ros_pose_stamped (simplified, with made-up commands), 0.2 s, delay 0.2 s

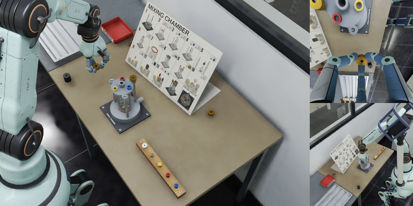R 333 215 211, 0 1 -100, -90 44 0, 21, tips 0 -17 146, 16 9 146, -17 10 146. Base. Camera -9 -684 1235, 33 49 -81, 82 -57 -1
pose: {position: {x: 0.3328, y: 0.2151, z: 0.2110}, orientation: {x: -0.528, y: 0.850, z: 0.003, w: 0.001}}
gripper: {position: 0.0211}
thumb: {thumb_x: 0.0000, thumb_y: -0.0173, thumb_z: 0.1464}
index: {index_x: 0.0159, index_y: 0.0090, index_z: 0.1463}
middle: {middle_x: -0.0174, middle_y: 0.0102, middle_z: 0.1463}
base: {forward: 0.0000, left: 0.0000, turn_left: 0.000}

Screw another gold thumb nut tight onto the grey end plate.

pose: {position: {x: 0.3554, y: 0.1551, z: 0.2156}, orientation: {x: -0.763, y: 0.646, z: 0.000, w: -0.002}}
gripper: {position: 0.0061}
thumb: {thumb_x: 0.0000, thumb_y: -0.0092, thumb_z: 0.1429}
index: {index_x: 0.0059, index_y: 0.0034, index_z: 0.1414}
middle: {middle_x: -0.0061, middle_y: 0.0036, middle_z: 0.1408}
base: {forward: 0.0001, left: 0.0001, turn_left: 0.000}
